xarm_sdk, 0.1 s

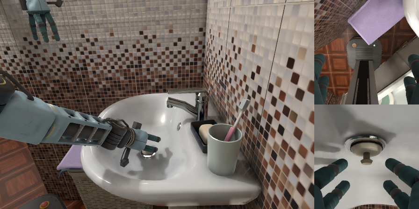R 483 -414 754, 75 20 -64, -26 97 0, 52, tips 19 -34 131, 19 34 131, -19 33 131, -19 -34 131. L 347 -29 1120, 0 0 -100, 0 -100 0, 112, tips 19 66 131, 19 -66 131, -19 -66 131, -19 66 131. Camera 116 -866 1186, 61 66 -44, 71 -70 -5
right.set_servo_cartesian([483.3, -413.6, 754.0, 179.7, 50.6, -165.5])
right.set_gripper_position(393)
right.move_thumb(18.5, -33.9, 130.8)
right.move_index(18.6, 33.9, 130.9)
right.move_middle(-18.6, 33.3, 130.9)
right.move_ring(-18.6, -33.8, 130.9)
left.set_servo_cartesian([347.0, -28.5, 1120.0, -179.9, 0.1, 0.0])
left.set_gripper_position(850)
left.move_thumb(18.6, 66.1, 131.0)
left.move_index(18.6, -66.1, 131.0)
left.move_middle(-18.6, -66.1, 131.0)
left.move_ring(-18.6, 66.1, 131.0)

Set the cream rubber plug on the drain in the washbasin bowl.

right.set_servo_cartesian([477.9, -415.9, 774.8, 179.7, 50.5, -165.5])
right.set_gripper_position(398)
right.move_thumb(18.5, -34.3, 130.6)
right.move_index(18.6, 34.9, 130.8)
right.move_middle(-18.6, 33.5, 130.8)
right.move_ring(-18.6, -34.0, 130.7)
left.set_servo_cartesian([346.9, -28.5, 1120.0, -179.9, 0.1, 0.0])
